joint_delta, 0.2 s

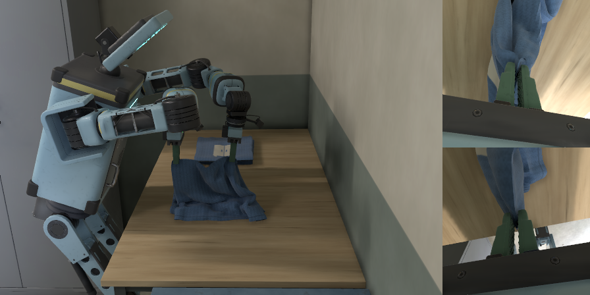R joints 123 20 -98 128 100 -80 107, 296 -40 205, -4 -1 -100, -1 -100 1, 8. L joints 123 2 -105 72 113 -82 -115, 495 -38 209, -12 -2 -99, -1 -100 2, 6. Torso joints 457. Base. Camera 529 -1630 831, -4 94 -34, 100 3 -3

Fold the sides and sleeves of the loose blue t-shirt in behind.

R485497487510480510514499 L487507499530497509521499 B500500500
